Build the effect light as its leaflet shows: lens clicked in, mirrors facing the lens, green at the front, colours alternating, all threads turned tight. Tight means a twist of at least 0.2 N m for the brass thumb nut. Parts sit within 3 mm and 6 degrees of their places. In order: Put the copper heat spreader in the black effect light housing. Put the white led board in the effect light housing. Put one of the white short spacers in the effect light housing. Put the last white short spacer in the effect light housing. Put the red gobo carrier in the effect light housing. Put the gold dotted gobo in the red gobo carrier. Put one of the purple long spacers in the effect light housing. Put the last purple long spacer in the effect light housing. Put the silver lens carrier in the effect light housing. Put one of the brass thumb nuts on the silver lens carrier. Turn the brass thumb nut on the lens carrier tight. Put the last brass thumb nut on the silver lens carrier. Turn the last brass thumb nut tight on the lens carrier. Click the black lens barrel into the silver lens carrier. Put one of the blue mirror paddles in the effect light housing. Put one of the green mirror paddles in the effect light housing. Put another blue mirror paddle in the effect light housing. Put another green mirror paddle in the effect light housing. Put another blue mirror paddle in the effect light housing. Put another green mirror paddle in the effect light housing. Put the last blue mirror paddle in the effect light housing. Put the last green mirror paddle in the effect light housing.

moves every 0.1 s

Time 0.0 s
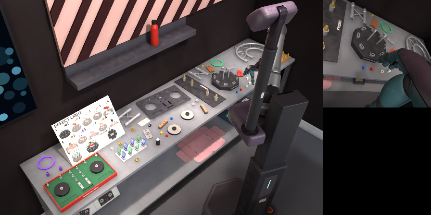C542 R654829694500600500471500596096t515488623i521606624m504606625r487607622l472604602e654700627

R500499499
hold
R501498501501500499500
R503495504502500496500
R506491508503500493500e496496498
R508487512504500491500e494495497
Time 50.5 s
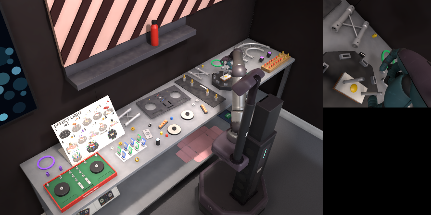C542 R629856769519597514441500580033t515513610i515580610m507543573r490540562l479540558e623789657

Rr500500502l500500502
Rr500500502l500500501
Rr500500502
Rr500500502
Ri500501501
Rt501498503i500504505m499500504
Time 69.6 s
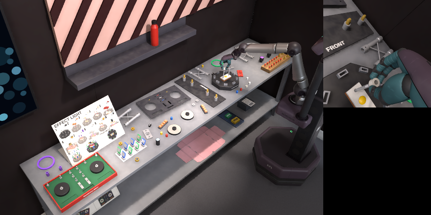C542 R625856767499600500411499545009t514535624i523559625m506559625r490543556l478542551e727782716

hold
hold
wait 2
R501502500500501499500
R502504501
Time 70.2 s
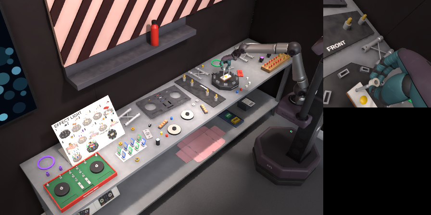C542 R625856766499600500411499545009t514535624i523559625m506559625r490543556l478542551e727782716

R502505501
R502504500
R501504500
R501503500
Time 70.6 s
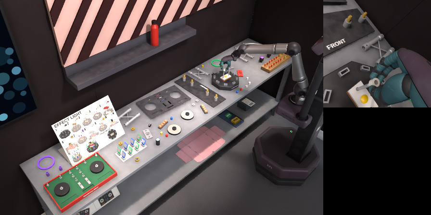C542 R625858766500600500411500546009t514535624i523559625m506559625r490543556l478542551e726782716

R501502500
hold
hold
hold
R501505500
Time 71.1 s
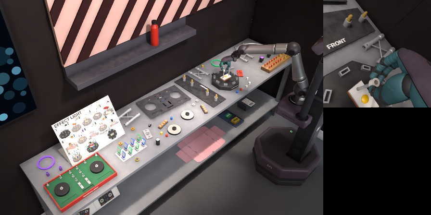C542 R625859766500600500411500546009t514535624i523559625m506559625r490543556l478542551e726782716

R501510500501500500500
R501512500
R501509500
R502505500
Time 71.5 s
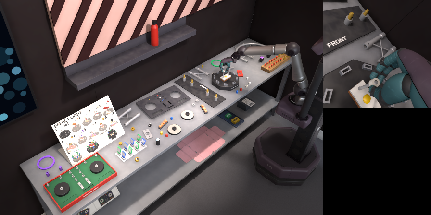C542 R625862767500600501411500546009t514535624i523559625m506559625r490543556l478542551e725782716

hold
R502502500
hold
hold
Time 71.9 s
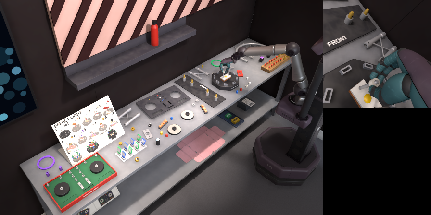C542 R625863767500600501411500546009t514535624i523559625m506559625r490543556l478542551e725783716

R501508500
R501518500499500500500
R501527500
R501530500t501512497m500492496
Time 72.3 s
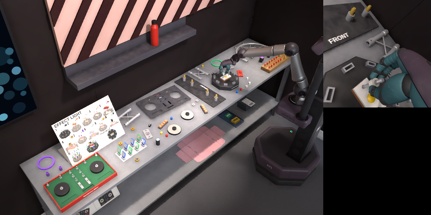C542 R625868767500600500411500546009t514535624i523559625m506559625r490543556l478542551e724783717

R501530500499500500500
R501527500
R501519500
hold
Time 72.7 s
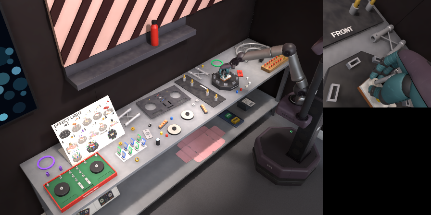C542 R625876767500600500411501546009t515535625i523559625m506559625r490543556l478542551e721785719

R502504500
hold
R501500500
hold
Rt500509497i499496499m500494497
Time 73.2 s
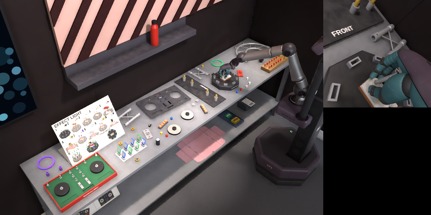C542 R625877767500600500411500546009t515535625i523559625m506559625r490543556l478542551e721785719

Rt500503499i500499500m500498499
Rt500499500i500501500m500501500
Rt500497500i500503500m500503500
R501498500t500495500i500505500m500505500
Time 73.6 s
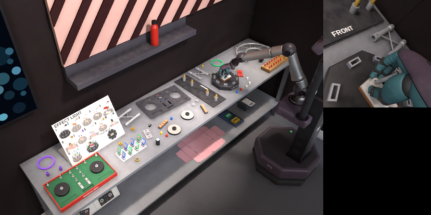C542 R625877767500600500411501546012t515534625i524561625m506561625r490543556l478542551e720785719

R501487500t500488500i500511500m500510500r500498504l501498504
R501472500t500487499i500508500r500499503l500499503
R501450500t500493499i500503500m500504500r500498507l501498506
R506437499500498500500t500499500r500499504
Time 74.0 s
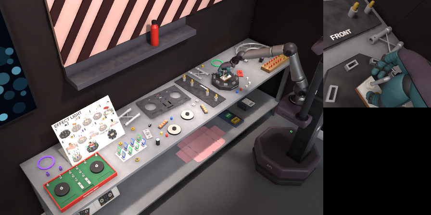C542 R625871767500600500411501546033t515522624i524570625m506570625r490541560l478540554e723784718

R525441495500493500500l500500502
R549458489500486500500t500502500r500500502l500500502
R569485484500480501500r500500502
R579508482500476501500t500501500r500500502l501499503
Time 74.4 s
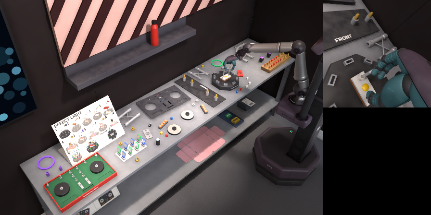C542 R636856764500600500406500535030t515524624i524569625m506569625r490540564l478539558e737778716

R582527481500475501500r500500502
R581538481500475500500
R575546482500477500500r500500501
R567550484500480501500
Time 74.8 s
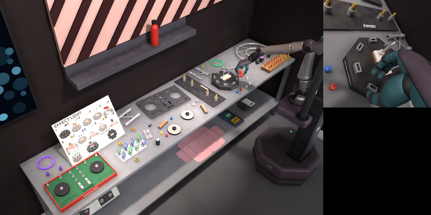C542 R661866759500600500400500510030t515524624i524569625m506569625r490540566l479539560e752775712

R549548488500486501500
R532542493500491500500
R516529497
R508516499
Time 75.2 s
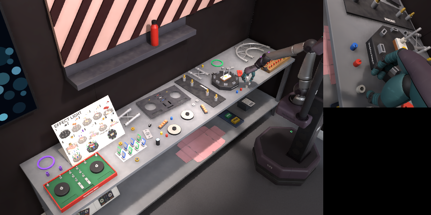C542 R673879756499600500400499497030t515524624i524569625m506569625r490540566l479539560e753775713

R503506499500499500500
hold
hold
hold
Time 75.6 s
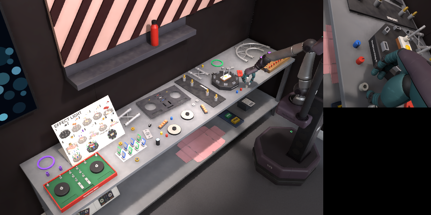C542 R674881755499600500400499496030t515524624i524569625m506569625r490540566l479539560e753775714

R501511500
R501523500
R501532500
R501532500e483505519
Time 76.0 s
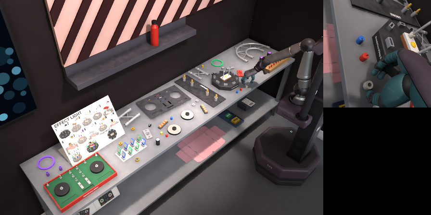C542 R674888756499600500400499496030t515524624i524569625m506569625r490540566l479539560e750776717

R501523500
hold
R501505499
hold
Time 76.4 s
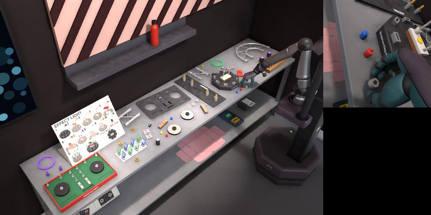C542 R674892755499600500400499496030t515524624i524569625m506569625r490540566l479539560e747777721

hold
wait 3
Rt500511500i500490500m500489500
Ri500489500
Rt500509500i500492500m500492500
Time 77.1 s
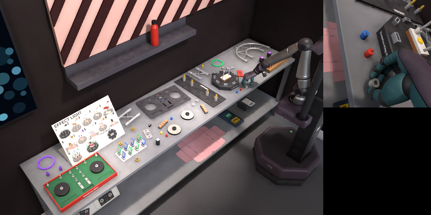C542 R674892755499600500400499496013t515532625i524560625m506560625r490540566l479539560e747777720

Rt500505498i500499499m500499499l500501499
Rt501509497i499498499m500497498r500500497l500500498
Rt501513495i499495498m500495497l501500497
Ri499494498r500500497l501500497
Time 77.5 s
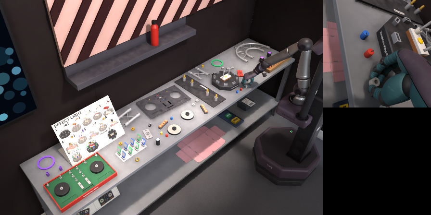C542 R674892755499600500400499496009t516536623i524560625m506560624r490540563l479539557e747777720

R501497500t500510497m500494498r500500497
R501488500i499494498r500500497l501501497
R500476501500501500500r500500497
R495459503500505500500r500500497l500500498
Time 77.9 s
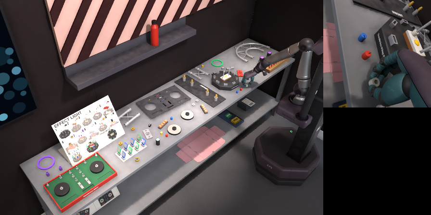C542 R674888755499600500400499497009t515535623i524560625m506560625r490540560l479540554e748776719

R488447507500511500500r500501497l500500498
R476440514500520500500
R467440520500529500500
R459444524500535500500r500501499l500501499e495500485
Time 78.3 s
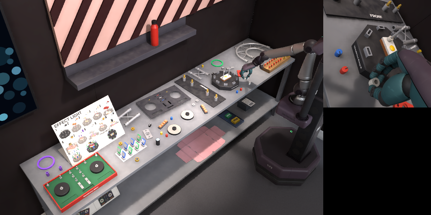C542 R666871760500600500402500518009t515535623i524560625m507560625r490541558l479540552e753774711

R454447527500539501500e483501488
R451453528500541501500e471503490
R449456529501543501500r499501499l500501499e460506491
R449466529501543501500
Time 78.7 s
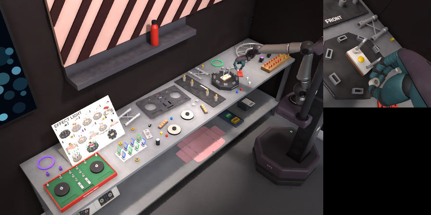C542 R651857768500600499418500557009t515535623i524560625m507560625r490542557l478541551e746775708

R450475529502543501500
R460492524502535501500
R472507517501525501500
R486512509501514501500
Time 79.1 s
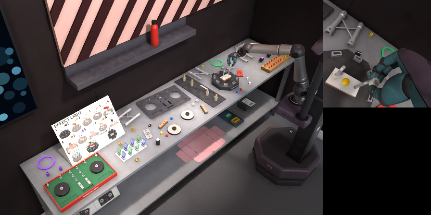C542 R639854775500600501443499582009t515535623i524560625m507560625r490542556l478542551e730780706

hold
R499504501
R500501500500501500500
hold
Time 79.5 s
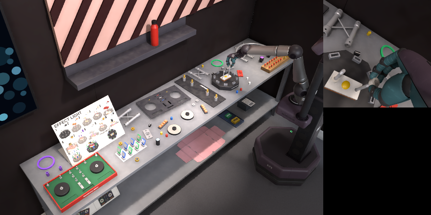C542 R638856776499600501446499584009t515535623i524560625m507560625r490542556l478542551e726781705

hold
R501502500501500500500
R502504500502500500500
R502505500
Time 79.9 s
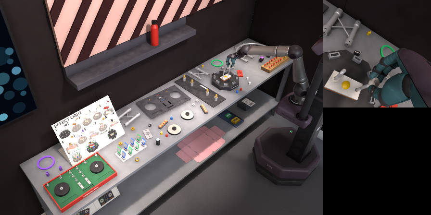C542 R638857776500600502446498584009t515535623i524560625m507560625r490542556l478542551e726781705

R502505500
R501504500501500500500
R501504499
hold
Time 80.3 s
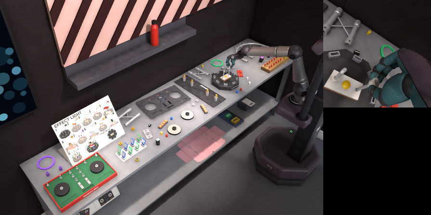C542 R638858776500600503446497584009t515535623i524560625m507560625r490542556l478542551e725781705

hold
hold
hold
R502505500501500501500
R502510500
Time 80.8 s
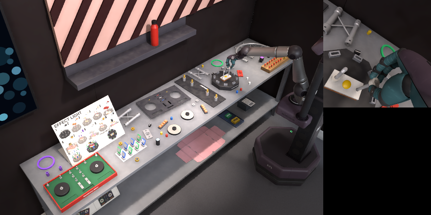C542 R638860776500600504446497584009t515535623i524560625m507560625r490542556l478542551e725782705

R502512500
R501509500
R501506500
hold
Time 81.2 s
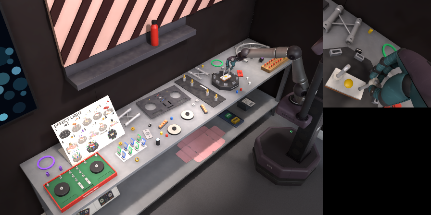C542 R638863776499600504446496584009t515535623i524560625m507560625r490542556l478542551e724782704

hold
hold
hold
R502508500
R502517500
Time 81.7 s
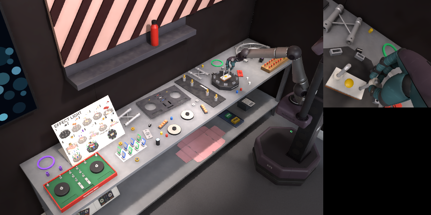C542 R638864776499600504446496584009t515535623i524560625m507560625r490542556l478542551e724782704

R502526500
R501530500t499509497m499494497r500501499
R501531500
R501528500
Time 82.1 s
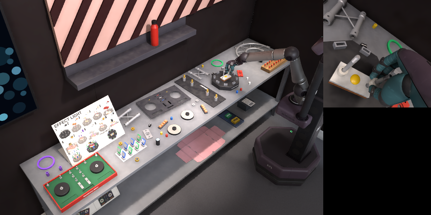C542 R638873776499600504446496584009t515535623i524559624m506559624r490543556l478542551e720784704

R502519500
R501510500t500507498i499497499m500496498
Rt499505499i499498500
R501501500
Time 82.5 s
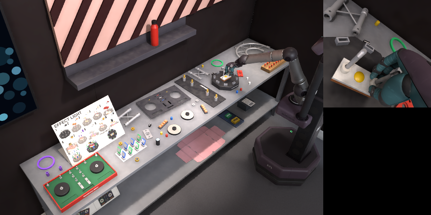C542 R638877776499600504446496584010t515535624i523559625m506559624r490543556l478542551e718785704

hold
Rt500506498i500497499
Rt500505498m500497499
Rt500502500i500499500m500499500
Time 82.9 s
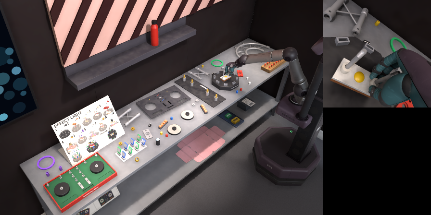C542 R638877776499600504446496584010t515535623i524559625m506560624r490543556l478542551e718785704

Rt500499500i500502500m500501500
Rt500497500i499504500m500503500
R501499500t500494500i500505500m500505500
R502488500t500490501i500508500m500508500r500498504l500499504
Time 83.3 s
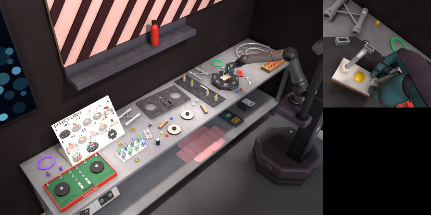C542 R638877776499600504446496584017t515532623i523564625m506564625r490543556l478542551e718785704

R501475500t500489501i500506500m500505500r500499504l500499503
R501458500t500494500i500503500r500498507l501498506
R501448500t500499500l500499503
R502447500r500500504l500500503
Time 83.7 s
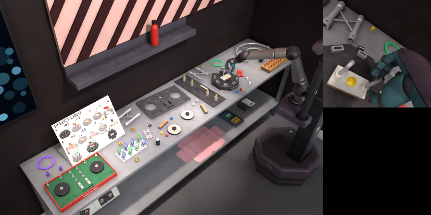C542 R638865776499600504446496584029t515524624i523568625m506568625r490540563l478539557e722783704

R502452500r500500502l500500502
R501466500r500500502l501499502
Rl501499502
Rr500500502
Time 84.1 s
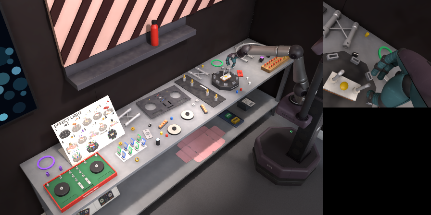C542 R638855776499600504446496584028t515525624i523568625m506568625r490541565l479539559e727781705

hold
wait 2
Rm501500501
Rt500496501i500506502m500497498
Rt500485502i498518503m499484487
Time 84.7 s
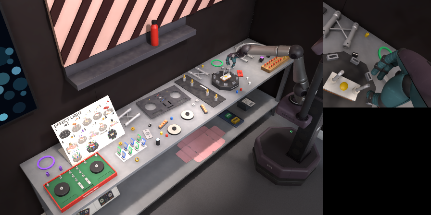C542 R638855776499600504446496584031t515523625i524572626m506566624r490541566l479539560e727781705

Rt500473501i495528501m499477469
Rt500470498i495528497m500481458
Rt500477497i494519496m501492466
Ri496509497m501498484
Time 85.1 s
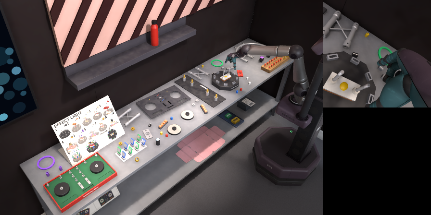C542 R638855776499600504446496584067t515490624i517601625m506544579r490541566l479539560e727781705

Rm501499494
Rm500500497
R503499501500499500500t500505501i499494501
R510500506501493499500t500515501i499489502
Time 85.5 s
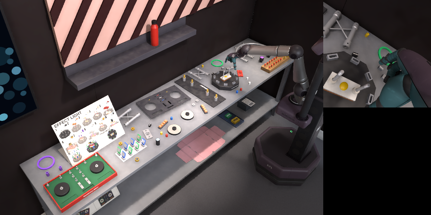C542 R638855776499600504446496584066t515491624i515601625m506543575r490541566l479539560e727781705

R519503513502484498500t501515500i500487501
R530510521502475496500t500512496i500488494
R538518527503468495500t500509490i500490490
R542525530504464494500t501511485i501489485
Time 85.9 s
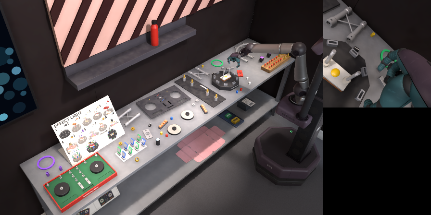C542 R647859783503600506426498567040t515509618i515584618m506544575r490541566l479539560e733779710

R544529531506462495500t501509496i500496500m500500499r500500499
R545534531506461495500t500502497i500496493r500499500
R545538530507462496500t499501497i500499499
R542544529507464497500t499497497i500502497
